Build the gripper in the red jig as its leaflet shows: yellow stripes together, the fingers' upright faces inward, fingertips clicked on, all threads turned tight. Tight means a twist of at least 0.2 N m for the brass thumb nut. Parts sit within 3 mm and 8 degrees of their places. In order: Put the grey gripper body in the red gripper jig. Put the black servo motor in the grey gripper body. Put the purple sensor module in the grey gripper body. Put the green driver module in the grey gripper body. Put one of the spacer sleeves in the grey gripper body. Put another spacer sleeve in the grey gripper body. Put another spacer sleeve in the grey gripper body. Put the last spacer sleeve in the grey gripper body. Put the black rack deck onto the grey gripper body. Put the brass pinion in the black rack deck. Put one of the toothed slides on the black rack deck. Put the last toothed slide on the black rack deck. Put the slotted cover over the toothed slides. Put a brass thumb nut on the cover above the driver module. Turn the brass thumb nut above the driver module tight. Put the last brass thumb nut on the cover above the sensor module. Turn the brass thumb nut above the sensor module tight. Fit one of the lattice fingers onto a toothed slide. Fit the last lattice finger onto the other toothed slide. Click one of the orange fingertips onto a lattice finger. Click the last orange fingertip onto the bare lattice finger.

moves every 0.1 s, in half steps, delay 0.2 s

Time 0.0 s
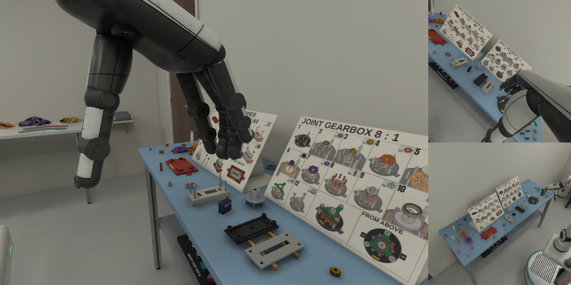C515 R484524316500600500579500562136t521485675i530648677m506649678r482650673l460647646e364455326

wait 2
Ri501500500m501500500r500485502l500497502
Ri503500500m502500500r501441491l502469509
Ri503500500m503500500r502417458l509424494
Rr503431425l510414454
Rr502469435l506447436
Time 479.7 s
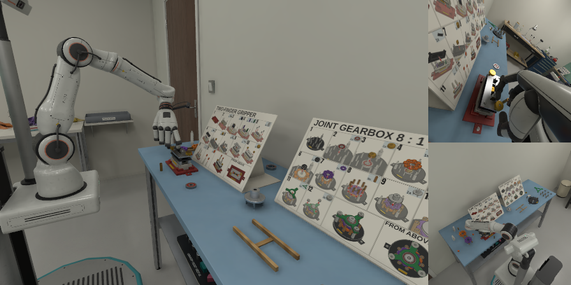C515 R448581507498600495520496402005t508546654i541583657m509563599r486558588l469558579e371476475

Rt506504499i496494498
hold
Rt506503498i496495497
Rt507503498
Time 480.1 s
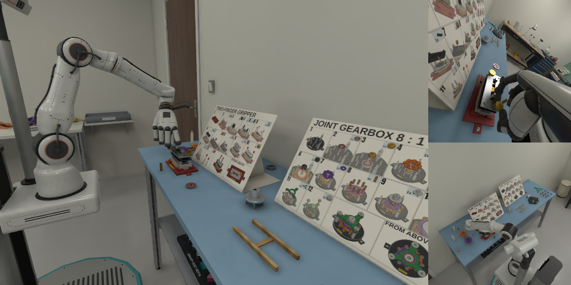C515 R449581507498600495520496402000t511550654i538580657m509563599r486558588l469558579e371476475

Rt508503498i495496497
Rt508503498i495496497
Rt509504498
Ri496495497
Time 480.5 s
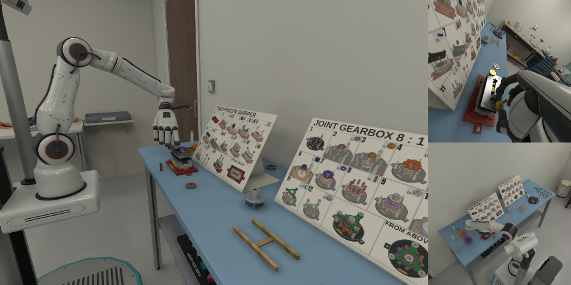C515 R449581507498600495520496402003t513548654i534581657m509563599r486558588l469558579e371476475

Rt504498500i499501499
Rt502496500i500503499
Rt501495500i502505499
Rt498497500i502503500
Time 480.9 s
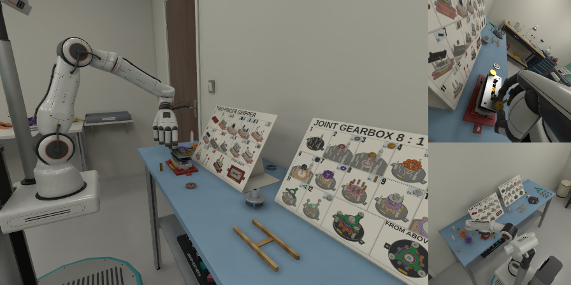C515 R449581508498600495521496402006t516545654i531583657m509563599r486558588l469558579e371476475

Rt496499500i505500500
Rt493502500i507497500
Rt492504500i507496500
Rt495505500i504496500
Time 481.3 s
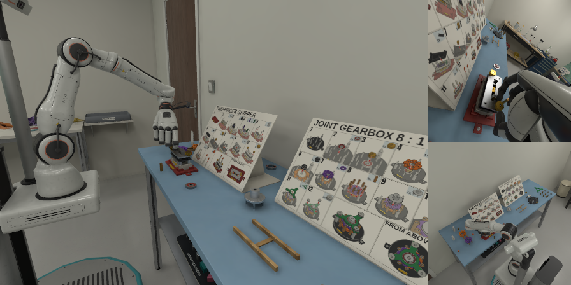C515 R449581508498600495520496402013t515541654i534587656m509563599r486558588l469558579e371476476

Rt500506499i500494499
Rt505508499i496491498
Rt506509498i494491497
Rt506505500
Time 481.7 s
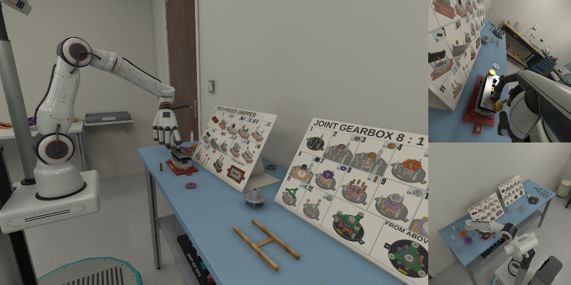C515 R448581507498600495520496402005t509546654i541582656m509563599r486558588l469558579e371476475

hold
Rt506504499
Ri497495497
Rt506504498i496495497
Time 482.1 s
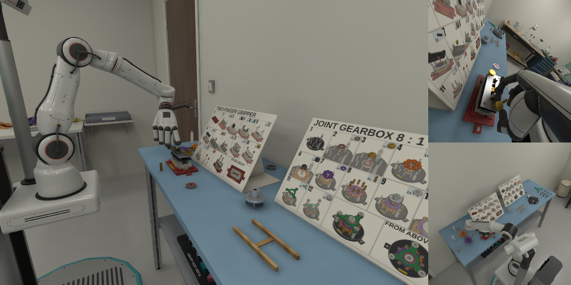C515 R448581507498600495520496402000t511550655i538579656m509563599r486558588l469558579e371476475

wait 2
Ri497495497
Rt507504498
Rt501497500i501501500
Rt499495500i503504500
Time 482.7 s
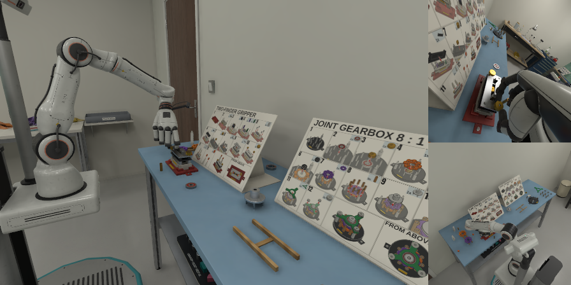C515 R449581507498600495520496402001t511549654i535581657m509563599r486558588l469558579e371476475

Rt498496500i503504500
Rt498498500i503502500
Rt498500500i503500500
Rt497501500i503499500
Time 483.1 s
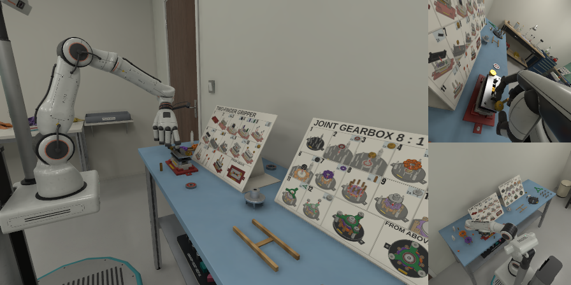C515 R449581508498600495520496402008t511544654i538584657m509563599r486558588l469558579e371476475

Rt497502500
Rt500504500i500497500
Rt504507499i496494498
Rt507509498i495491497
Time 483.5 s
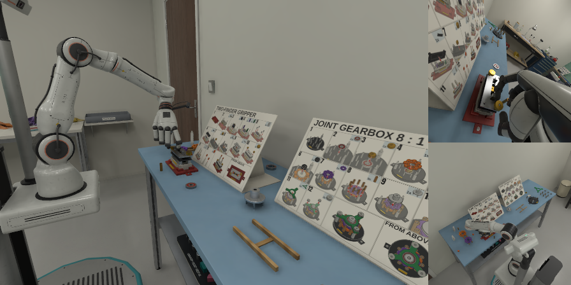C515 R448581507498600495520496402005t508546654i541583656m509563599r486558588l469558579e371476475

Rt507506499i495493498
hold
hold
hold
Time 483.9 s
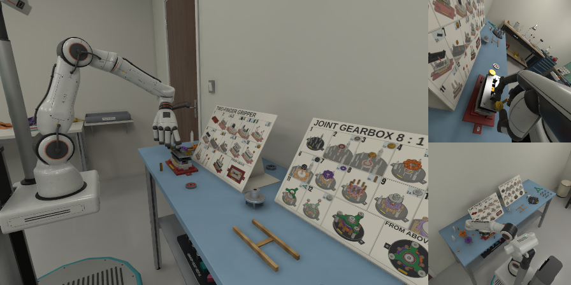C515 R449581507498600495520496402000t511550654i538579656m509563599r486558588l469558579e371476475

hold
Rt506504498
hold
Ri497495497
hold
Rt504505498i497494497
Rt502502499i499498498
Rt499497500i502502499
Rt498495500i503504500
Rt501494500i500505500
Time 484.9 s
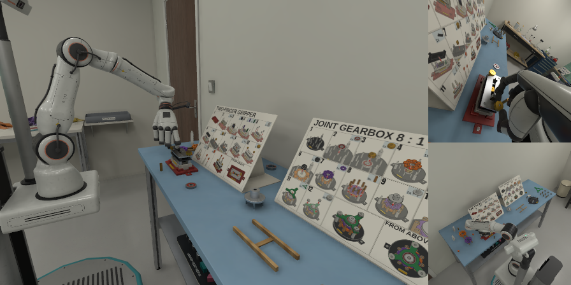C515 R449581507498600495520496402001t511549654i537580656m509563599r486558588l469558579e371476475

Rt506494500i494506500
Rt512494500i490506500
Rt512496500i489504500
Rt499501500i501500500
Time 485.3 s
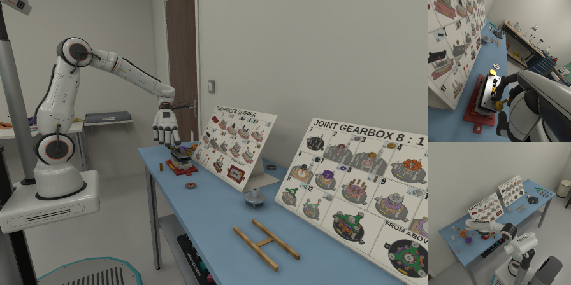C515 R449581508498600495520496402010t512543654i536585656m509563599r486558588l469558579e371476476

Rt502502500i497503500m500499505r500500503l500499502
Rt503502500i497503500m500499506
Rr500500503l500500502
Rt502498500i497503500r500500503l500500502
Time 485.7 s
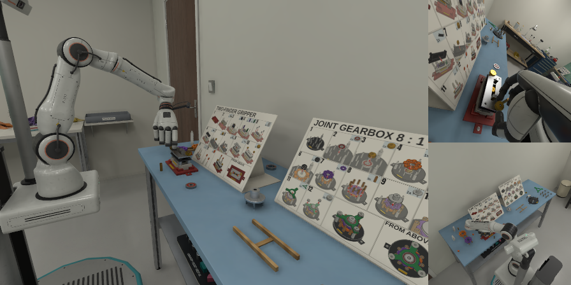C515 R449581508497600495520496402014t520541654i529590656m509562602r486558590l469557580e371476476

Rt501498500
Rr500499502
Rl501499501
hold
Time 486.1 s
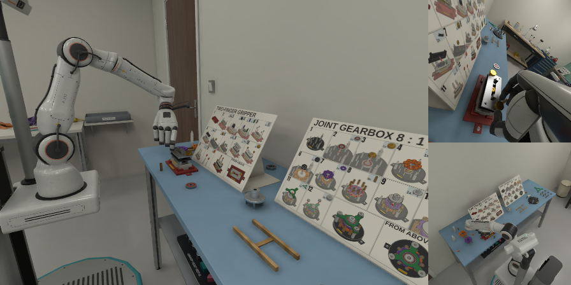C515 R449581508497600495520496402017t524539654i524594656m509562605r486557594l469557583e371476476

Rl501499501
Rl501499501
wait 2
R499492498
R499482498
R499466498
R498454499
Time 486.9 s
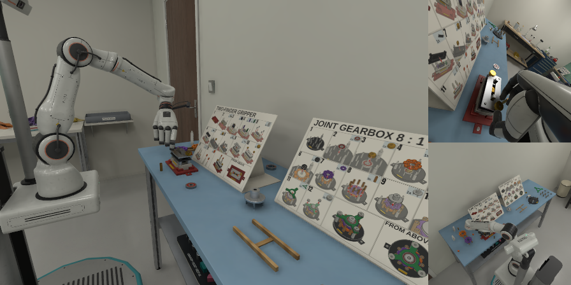C515 R449580508498600495520496402017t524539654i524594656m509562605r486557594l470555584e371476475

R499454498
R499462498
R499478498
hold
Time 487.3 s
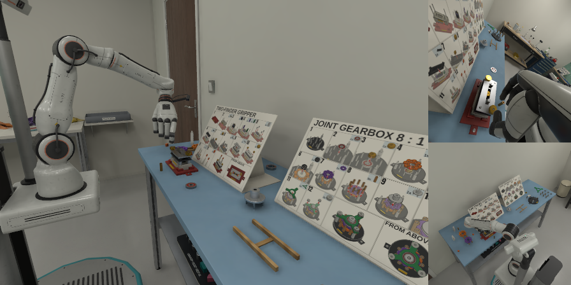C515 R449571508498600496520496402017t524539654i524594656m509562605r486557594l470555584e368475473

hold
hold
Rt500498504i500504506m499500504
Rt500486515i499518517m498504524
Rt500466522i501537521m498531557
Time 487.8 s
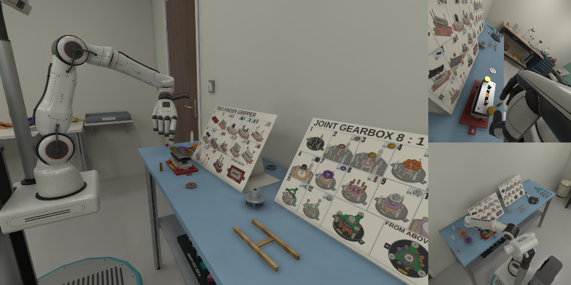C515 R449569508497600495520496402017t524539654i524594656m509562605r486557594l470555584e368474473

Rt501456516i507544512m498561562
Rt498461505i509532503m501574544
Rt497479499i508515499m502555516
Rt497491498m502530502
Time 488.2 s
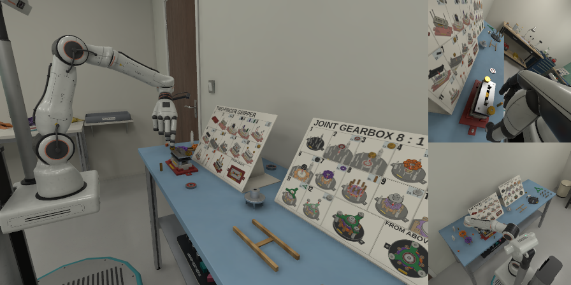C515 R449569508497600495520496402085t525506677i526633678m507591663r486557594l470555584e368474473

Ri502501500
hold
hold
R499492496502490501500t500507502i500499501m500499500
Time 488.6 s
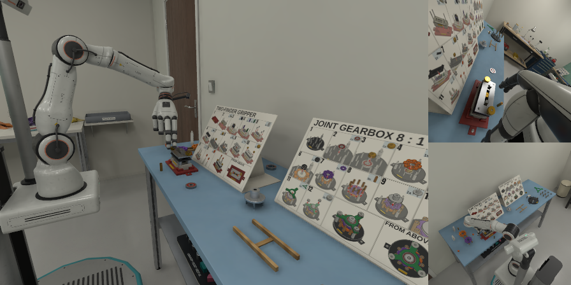C515 R449569508498600495520496402136t522484675i534649677m509649678r486557594l470555584e368474473

R498486494503480503500t500513502i500493501m500493500
R495478491505466503500t500516501i500488501m500488500
R497474488505454505500t500512500i500487500m500488500
R496468487505446505500t499509500i500489500m500488500
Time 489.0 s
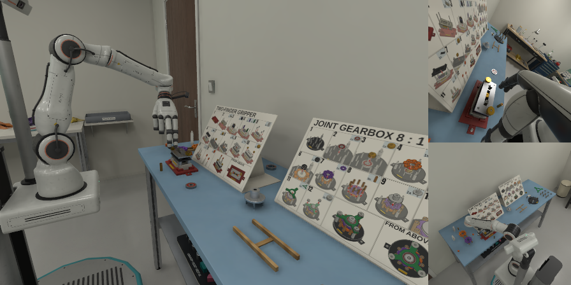C515 R449568507497600496528497404134t522491677i534645678m509647678r486557594l470555584e366474471

R497468488505442505500t499511500i500489500m500488500
R497472490506440507500t500513500i500488500m500488500
R498478492506440507500t500511500i500489500m500488500
R498484494506440507500t500509500i500489500m500488500
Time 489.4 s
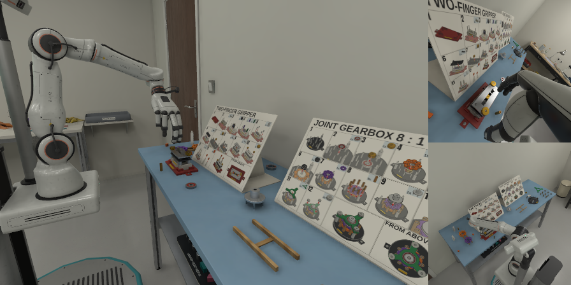C515 R448562506493600498562503422102t521506677i534629678m508630678r486557594l470555584e355471460

R499488496506438507500t500509500i500488500m500488500
R501492498504438505500t500508500i500488500m500488500
R502496499504440505500t500509500i500488500m500488500
R501498502504440505500t500509500i500488500m500488500
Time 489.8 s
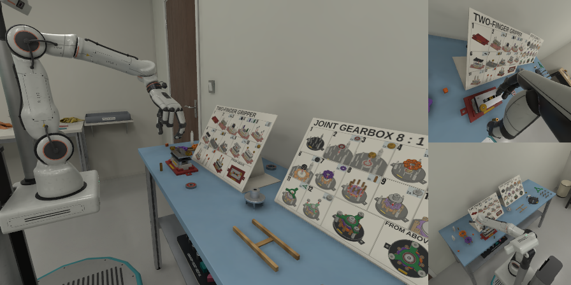C515 R448559505487599497590511459073t521520677i534614678m508614678r486557594l470555584e345470451

R501502502504440505500t500510500i500488500m500488500
R501504502504440505500t500510500i500494500m500495500
R501508504504440505500t500504500i500496500m500495500
R502508506503440503500t500504500
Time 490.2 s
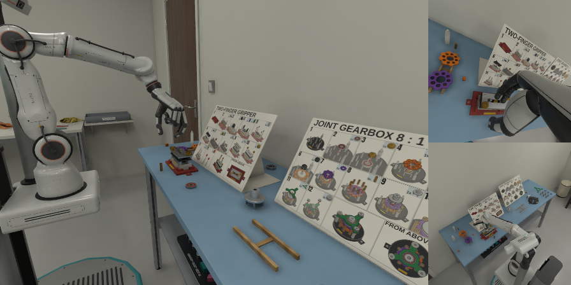C515 R448558505485598492599516504046t521531677i534598678m508599678r486557594l470555584e340471448

R502510506503438503500t500502499i500497499m500497499
R499510504503438503500t501508498i499496499m500496499r500500497l500501498
R499512504504440501500t500502500i500501500m501500500r499500500l500500501
R499512504506440500500i500502501l500500501
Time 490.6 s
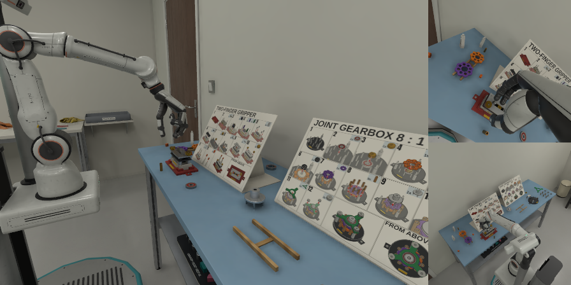C515 R448561506487598484583519553034t521538676i534593678m508594678r486557594l470555584e341471450

R499514502507438502500
R501512502509438502500t500499500m500501500
R501512504511438501500
R501514502511440501500
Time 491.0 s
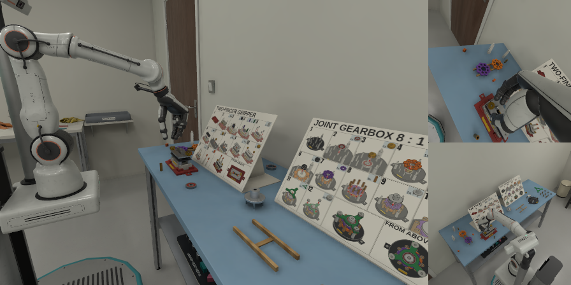C515 R448563507494598482555518582033t521539677i534594678m509594678r485557594l470556585e344470452

R500514500511440503500
R502514499512440505500
R504514501514442506500
R502512499512450507500
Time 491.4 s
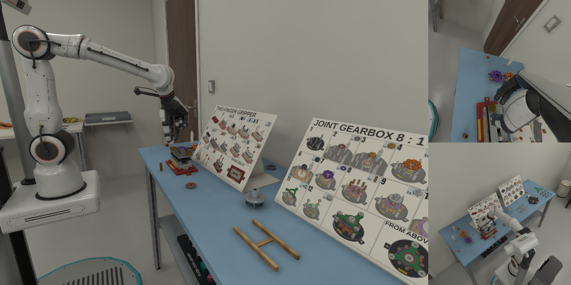C515 R449566507502599489506511599034t521539677i534594678m509594678r485557594l470556585e357471456

R502510499510456507500
R502508499506468507500
R502508499504478505500
R498502501502490506500
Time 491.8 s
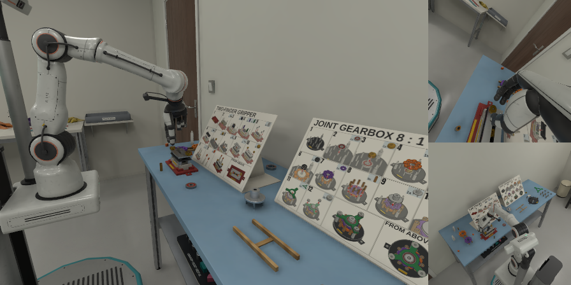C515 R450568508502600497473503596034t521539677i534594678m509594678r485557594l470556585e366472458

hold
hold
R498500499500500500500
hold
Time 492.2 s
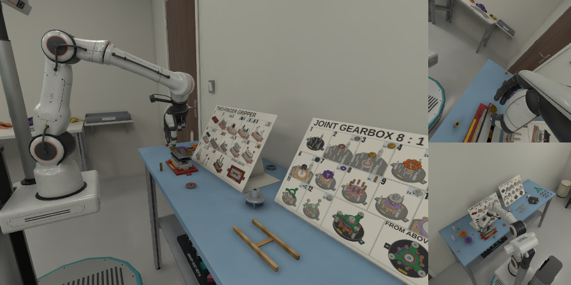C515 R450569508499600499463500593034t521539677i534594678m509594678r485557594l470556585e371473459

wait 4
R500500500
R499504498500502500500
R499506498
R499508496499502498500
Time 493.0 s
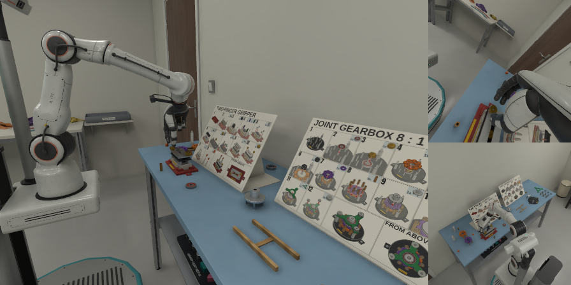C515 R450570508499600499463500593034t521539677i534594678m509594678r485557594l470556585e371473459

R499510496
R499510498
R499510498
R499510498
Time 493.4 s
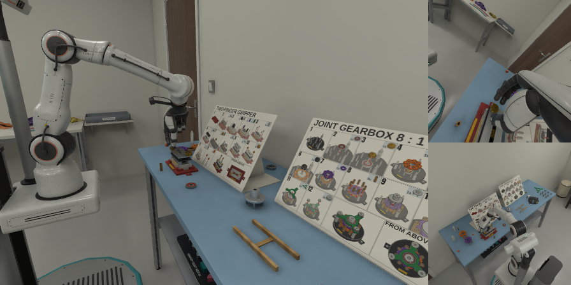C515 R450572508500600499464501593034t521539677i534594678m509594678r485557594l470556585e371473459

R499508498
R500510500
R498508499
R498506499
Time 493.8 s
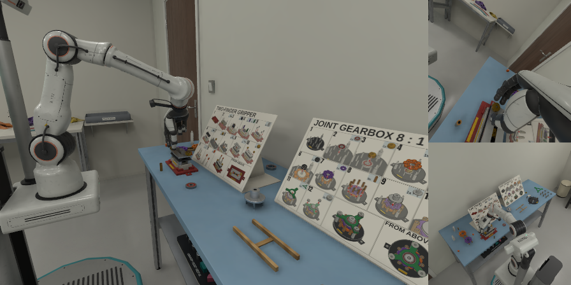C515 R450574508500600499464501593034t521539677i534594678m509594678r485557594l470556585e372473459

R499504498
hold
hold
hold
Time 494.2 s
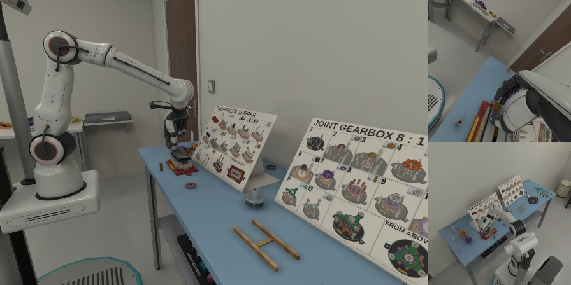C515 R450576508500600499464501593034t521539676i534594678m509594678r485557594l470556585e373474459

Rt500504500i500494499m500496500
Rt500505500m500495500
Ri500494500m500495500
Rt500504500i500496500m500495500
Rt500504500i500501500m500495500
Rt500504500m500499500
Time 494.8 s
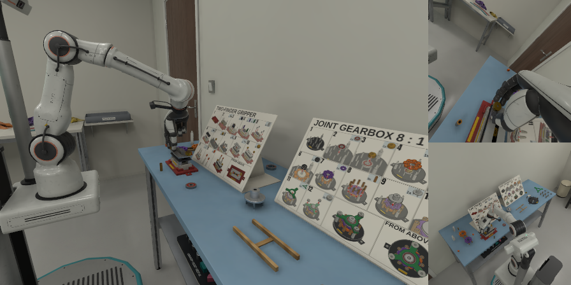C515 R450576508500600499464501593023t522544677i534588678m509588678r485557594l470556585e373474459

Rt500504500m500501500
Rt500505500
Rt500505500
Rt500505500
Rt500508497i499496499m499495498r500500499l500500499
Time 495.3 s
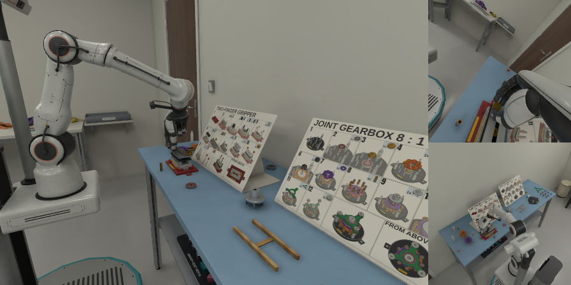C515 R450576508500600499464501593020t522548677i534590678m509589678r485557594l470556585e373474459

Rt501518493i498491497m499489495r500500496l501500496
Rt503528489i498486496m499484494
Rr500500496l501501496
Rr500500496l501501496
Rr500501496
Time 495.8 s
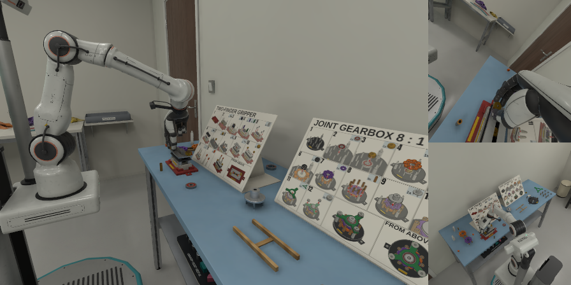C515 R450576507500600499464501593015t521551676i533588677m509587677r486557591l470556581e373474459

Rr500501496l501501497
Rt503528489r500501496l500501497
hold
R498500501500504500500r500501496l500501497
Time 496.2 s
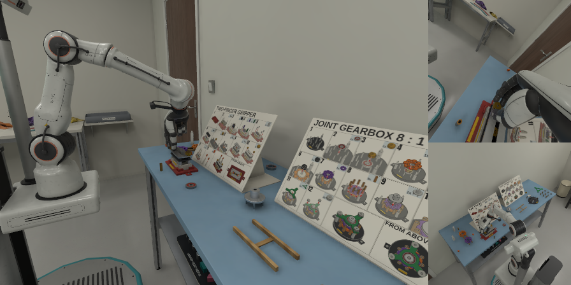C515 R450576508500600499464501593015t521551676i534588677m509586678r486557586l470557577e373474459

R498498501500512500500
R498498499500516500500
R498500499500518500500r499502498l500501499
R498500501500520500500
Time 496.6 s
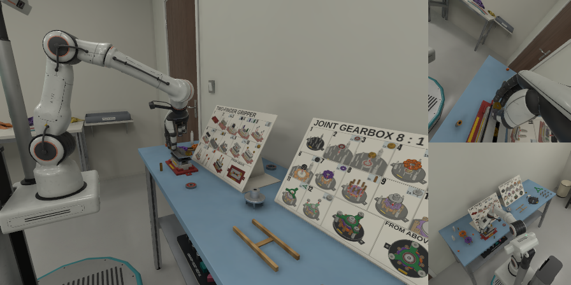C515 R450576508499600499468501595015t521551676i534588677m509586678r486558581l469559574e372473459

R498500501499520498500
R498500499499518498500t506528490r500502499
R498498501500518500500
R498500501500520500500
